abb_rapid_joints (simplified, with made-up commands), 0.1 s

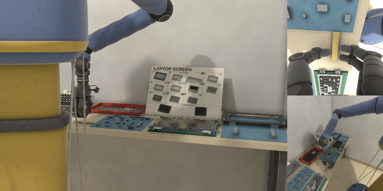R joints 74 37 -110 108 -65 -22 1, 604 -172 25, 0 0 -100, -92 40 0, 24, tips 0 -24 159, 15 22 160, -15 22 160. Torso joints 916. Base. Camera -1107 -269 442, 98 -12 -18, -12 -99 0
MoveAbsJ [73.5,37.3,-110.2,107.5,-64.8,-21.7,1.3], v10, fine, tool0;
g_MoveTo 24.3;
Set_thumb [0.0,-24.4,158.5];
Set_index [15.2,22.4,159.9];
Set_middle [-15.2,22.4,159.9];
Set_torso [915.7];
Set_base [0.0,0.0,0.0];

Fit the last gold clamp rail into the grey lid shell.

MoveAbsJ [73.3,37.2,-110.8,107.0,-63.3,-21.7,0.3], v80, fine, tool0;
g_MoveTo 24.2;
Set_thumb [0.0,-23.5,158.9];
Set_index [15.2,22.3,160.2];
Set_middle [-15.2,22.4,160.2];
Set_torso [914.7];
